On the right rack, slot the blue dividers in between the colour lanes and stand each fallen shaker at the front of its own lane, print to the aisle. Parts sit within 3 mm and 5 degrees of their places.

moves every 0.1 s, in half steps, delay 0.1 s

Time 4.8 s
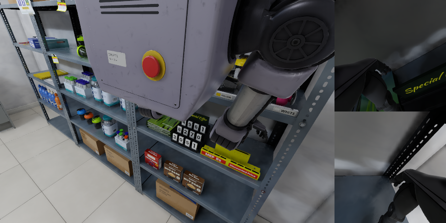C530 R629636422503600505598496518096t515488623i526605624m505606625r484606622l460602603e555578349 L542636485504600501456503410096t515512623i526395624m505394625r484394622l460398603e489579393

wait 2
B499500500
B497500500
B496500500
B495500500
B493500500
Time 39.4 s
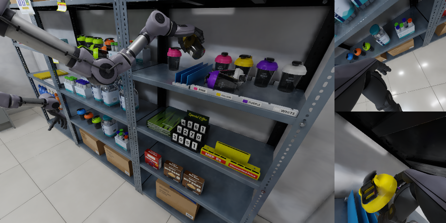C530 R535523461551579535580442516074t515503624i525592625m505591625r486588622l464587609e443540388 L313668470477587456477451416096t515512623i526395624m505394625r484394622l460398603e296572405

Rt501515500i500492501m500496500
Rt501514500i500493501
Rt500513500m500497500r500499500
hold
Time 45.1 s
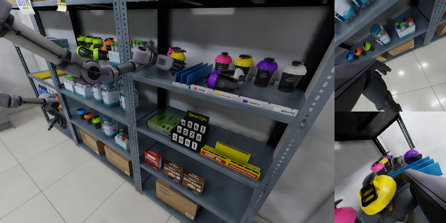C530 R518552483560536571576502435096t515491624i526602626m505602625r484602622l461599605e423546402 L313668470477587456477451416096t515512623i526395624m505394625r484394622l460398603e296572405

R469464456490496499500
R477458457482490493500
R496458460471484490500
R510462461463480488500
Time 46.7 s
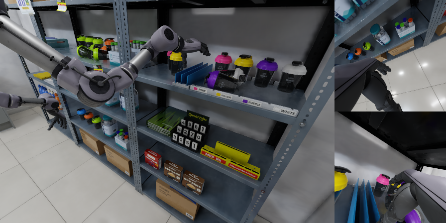C530 R539536442538580545576444534096t515491624i526602626m505602625r484602622l461599605e452544354 L313668470477587456477451416096t515512623i526395624m505394625r484394622l460398603e296572405

R553504441473468484500
R553506443479472485500
R553510441485476485500
R549512443491480484500
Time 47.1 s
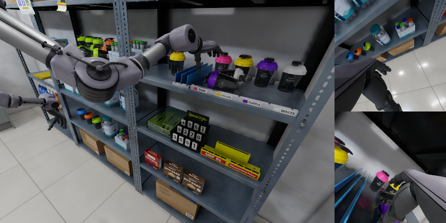C530 R551538428539584537557446562096t515491624i526602626m505602625r484602622l461599605e461532342 L313668470477587456477451416096t515512623i526395624m505394625r484394622l460398603e296572405

R547512445495486484500
R539512454499492486500
R526510468501496490500
R515508481
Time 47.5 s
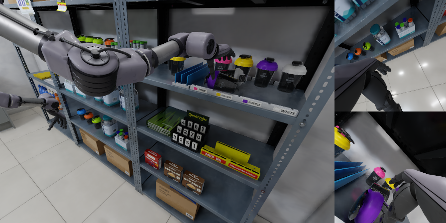C530 R561540417544581539543443570096t515491624i526602626m505602625r484602622l461599605e464524334 L313668470477587456477451416096t515512623i526395624m505394625r484394622l460398603e296572405

R506504494500500498500
R504502498
R502502498
hold
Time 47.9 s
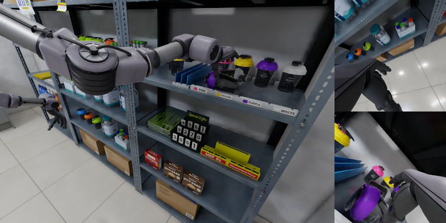C530 R563541414546579539541441570096t515491624i526602626m505602625r484602622l461599605e464523333 L313668470477587456477451416096t515512623i526395624m505394625r484394622l460398603e296572405

hold
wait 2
R502506502500498500500t500502501r500498500l500499501
R506514506t500508502i500497501m500498500
R513524511t500502500i500499500m500499500r500499500
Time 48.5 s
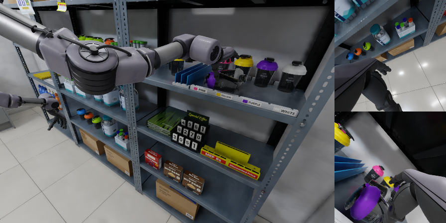C530 R564542414546579540541441570096t515491624i526602626m505602625r484602622l461599605e464523334 L313668470477587456477451416096t515512623i526395624m505394625r484394622l460398603e296572405

R517534515500498500500t500503501i500498501r500499500
R519540519t500511502i500494501m500497500
R521542519t500498500i500500499m500499500l500502499
R519538517t500501500i500501500m500499500l500500501
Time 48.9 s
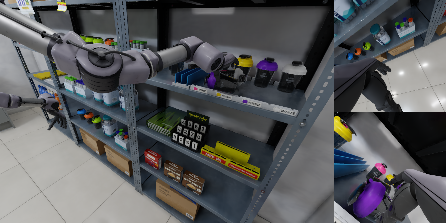C530 R567549417545579540540441570087t515497626i525599626m505601625r484600622l461598605e464526343 L313668470477587456477451416096t515512623i526395624m505394625r484394622l460398603e296572405

R517534515500500500500t500506500i500499500m500498500
R513526511t500515501i500493501m500496500
R508516508i500493501r500496500l501496502
R504508504t500488498i500504499m500502500r500500499l500501499
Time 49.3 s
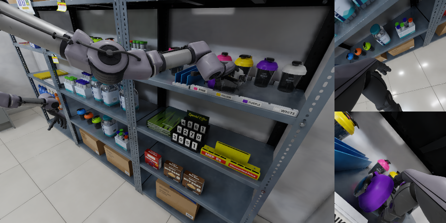C530 R570556421545579541540441570076t515505627i525596627m505598625r484600622l461597606e465524354 L313668470477587456477451416096t515512623i526395624m505394625r484394622l460398603e296572405

Rt500483497i500504499m500504500r500501500
Rt501483497i500504499
Rt500495499
Rt500499500i500502500m500502500r500501500l499504498
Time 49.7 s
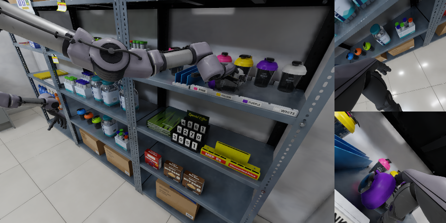C530 R571557421545579541540441570092t515492624i525600625m505600625r484600621l462594607e465524356 L313668470477587456477451416096t515512623i526395624m505394625r484394622l460398603e296572405

R500496504498498500500i500501500
R502494508496496500500r500501500
R505498510496496500500i500499500
R504502508
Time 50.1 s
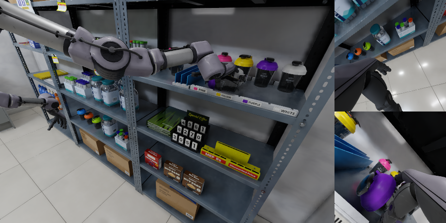C530 R571557422545580540539442571095t515492624i526602625m505601625r484601622l462596606e466522358 L313668470477587456477451416096t515512623i526395624m505394625r484394622l460398603e296572405

R502502506
hold
hold
hold
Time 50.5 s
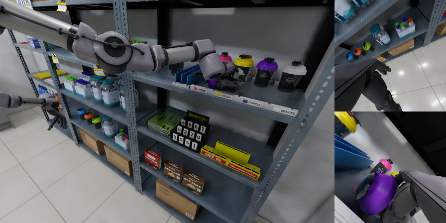C530 R572557423544580540539443573095t515492624i525601625m505602625r484602622l462596606e466520361 L313668470477587456477451416096t515512623i526395624m505394625r484394622l460398603e296572405

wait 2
Rt500502500i500498500m500499500r500498500l501497501
Rt500505500i499494500m500495500r500495500l501495502
Rt500508500i499492500m500492500r501491500l501495502
Rt500505500i500495500m500490500r500495500
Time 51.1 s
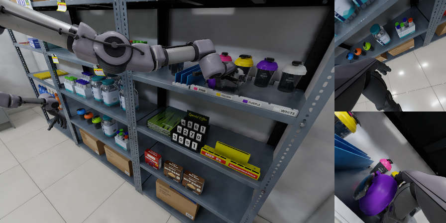C530 R572557423544580540539443573090t515494624i525598626m505600625r484600622l463591608e466520361 L313668470477587456477451416096t515512623i526395624m505394625r484394622l460398603e296572405

Rt500505500i500495500m500495500r500495500
Rt500501500i500499500m500501500r500496500
Rt500515501i499493501m500498500r501494500l500499500
Rt501529499i499486500m500494499
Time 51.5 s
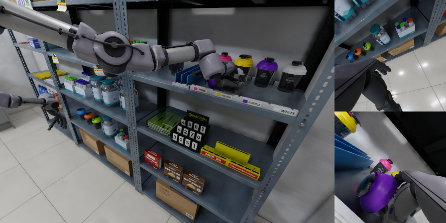C530 R572557423544580540539443573078t515499624i525593625m505592625r485593622l463589609e466520361 L313668470477587456477451416096t515512623i526395624m505394625r484394622l460398603e296572405

Rt502538496i498480500m500490499
R500492500t503535496i498478499
R500480500t503532496m500490499r500495500l500501499
R498466500500498500500t503527498i499482500m500491500
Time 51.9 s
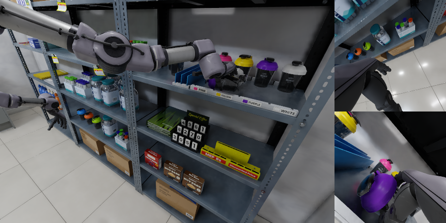C530 R572556423544580540539443573073t514504625i525593625m505592625r485589622l464584610e466520361 L313668470477587456477451416096t515512623i526395624m505394625r484394622l460398603e296572405

R490454503498496504500t503524498i499484500m500492499r500496500
R469448510499490514500t503522499i499486500m500494500
R443444521499484524500t503520500i499488501m500495500
R422444537500482528500t503518500i499489501m500496500r500498500
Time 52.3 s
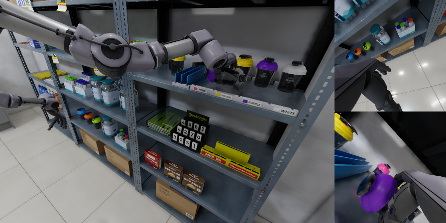C530 R568547424539583541538445574073t514503625i525592625m505591625r486587622l465582611e466521357 L313668470477587456477451416096t515512623i526395624m505394625r484394622l460398603e296572405

R407444548500482532500t502516500
R401450552500484532500t501517500i499487500
R401456554502486534500t501520500i499486500
R399464556504488536500t501520499m500495500r500498500
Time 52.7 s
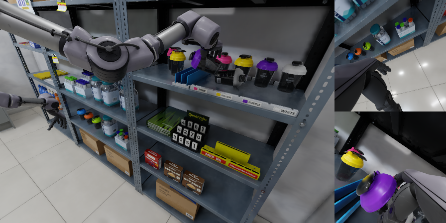C530 R548536434514589543540455580074t516503625i525592626m505591625r486587622l465582611e466523352 L313668470477587456477451416096t515512623i526395624m505394625r484394622l460398603e296572405

R395472558504488540500
R395486558505488544500t502521499
R393496560507488548500t502520500m500496500
R393510560505488552500t502518500i499490500m500497500
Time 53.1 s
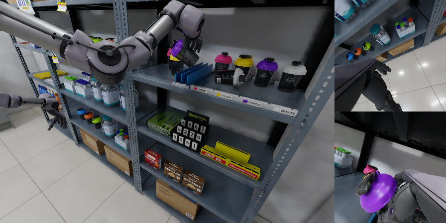C530 R524530446484588546545465582074t515502624i525592625m505590625r486587622l465582611e465526354 L313668470477587456477451416096t515512623i526395624m505394625r484394622l460398603e296572405

R395522558503488554500t501516500
R395534560505486556500t501515500
R403542560505486556500t501514501m500497500r500499500
R412550563505488558500t501513501i499491501m500498500
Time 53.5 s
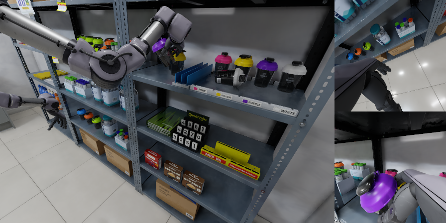C530 R500534459448572546548481585074t515502624i525592625m505591625r486587622l465582611e460532361 L313668470477587456477451416096t515512623i526395624m505394625r484394622l460398603e296572405

R424552565505492556500
R445550557505496546500t502516500i499490501m500497500
R467542544504500532500t502523499i499485500m500495499r500498500
R483534525503500518500t502528498i499483500m500493499r500497500
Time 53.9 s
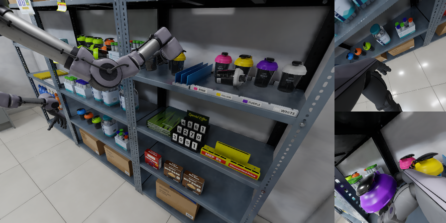C530 R482544473421543543547497588074t515502625i525592626m505591625r486587622l465582611e453539372 L312668470477587456477451416096t515512623i526395624m505394625r484394622l460398603e296572405

R494528508
R502516500t502526498m500494500
R502506500t502524499i499484500
Rt502522499i499485500m500495500
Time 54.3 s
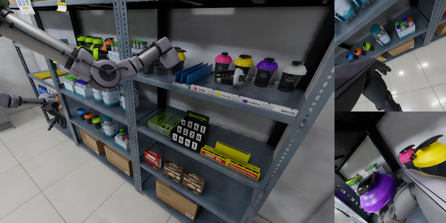C530 R480549476418536544547500588073t515503625i525592625m505590625r486587622l464583611e451540375 L313668470477587456477451416096t515512623i526395624m505394625r484394622l460398603e296572405

Rt502521499i499486500r500498500
Rt502519499i499487500
R500502500m500496500
R500508498498500498500t502518500i499488501
R500512498t502516501i499490501m500497500r500499500
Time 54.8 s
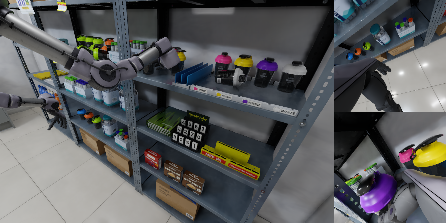C530 R480550476418537544547500588074t515502624i525592625m505590625r486587622l464583611e450540376 L313668470477587456477451416096t515512623i526395624m505394625r484394622l460398603e296572405

R500514498498500498500t502514501i499492501
R500512500t502513500i499490500m500498500
R500508500498500500500t502519499i499487500m500496499r500498500
R500502500t502527498i499483500m500494499r500497500
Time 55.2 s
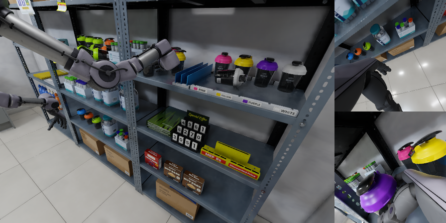C530 R480553476418538543547501588074t515502625i525592626m505591625r486587622l464583611e450540376 L313668470477587456477451416096t515512623i526395624m505394625r484394622l460398603e296572405

R500500500t502526499i499484500
Rt502522499i499487500r500498500l500502499
Rt502519500i499488500m500496500
Rt501513500i499492500m500497500r500499500
Rt500504500i500497500m500499500l500502500
Rt499500500i500500501m500501500r500501500
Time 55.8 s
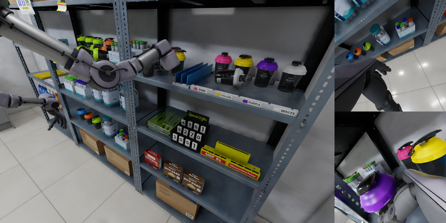C530 R480553476418538543547501588074t515502624i525592625m505591625r486587622l465582611e450540376 L313668470477587456477451416096t515512623i526395624m505394625r484394622l460398603e296572405

Rt500499500i500501500
Rm500501500r500501500l500502500
Rt501500500i500501500m500501500r500502500
Rt501498500i500503500m500503500r500504500l499503499
Rt500494500i501506500m500507500r499509500l498509497
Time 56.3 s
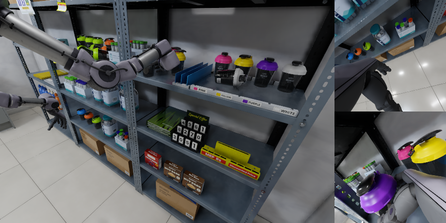C530 R480553476418538543547501588078t515500624i525594625m505592625r486588622l464584611e450540376 L313668470477587456477451416096t515512623i526395624m505394625r484394622l460398603e296572405

Rt500491500i501508500m500510500r499511500l498510497
Rt500491499m500511500r499513500l497512495
Ri500504499m500507500r499509500
Rl498508496
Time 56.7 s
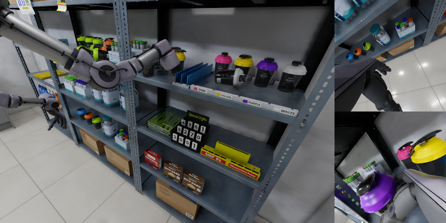C530 R480553476418538543547501588096t515491624i526603625m505602625r484600622l462593608e450540376 L313668470477587456477451416096t515512623i526395624m505394625r484394622l460398603e296572405

Rl499504498
hold
Rl500501500
hold
Rl500501500
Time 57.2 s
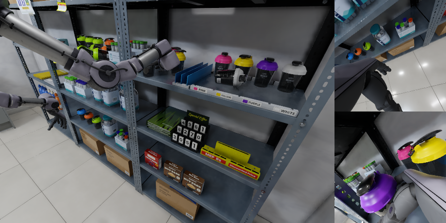C530 R480553476418538543547501588096t515489623i525600626m505605625r484605622l461601604e450540376 L313668470477587456477451416096t515512623i526395624m505394625r484394622l460398603e296572405

Rl500501500
hold
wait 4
R506494496
R514486493
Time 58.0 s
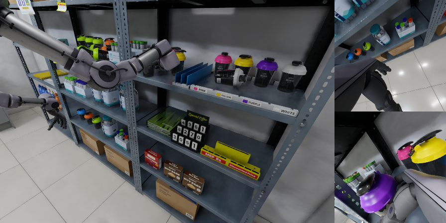C530 R480553476418538543547501588096t515489623i525600626m505605625r484605622l460601603e450540376 L313668470477587456477451416096t515512623i526395624m505394625r484394622l460398603e296572405

R525474488
R535464482
R537464476
R532472470498502502500
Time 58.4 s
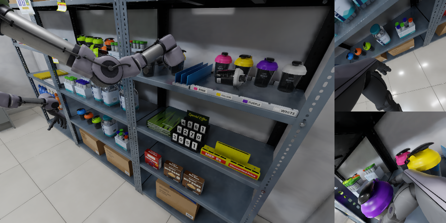C530 R486547473418538543547501588096t515489623i525600626m505605625r484605622l460601603e453537375 L313668470477587456477451416096t515512623i526395624m505394625r484394622l460398603e296572405

R527488456492504504500
R525498442486504501500
R527492442487502483500
R527484452490498463500
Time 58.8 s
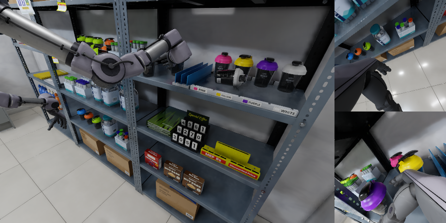C530 R492544462420542542549507587096t515489623i525600626m505605625r484605622l460601603e457534368 L313668470477587456477451416096t515512623i526395624m505394625r484394622l460398603e296572405

R524480467495494452500
R519480475497492448500
R513482481497492450500
R509484487500492458500
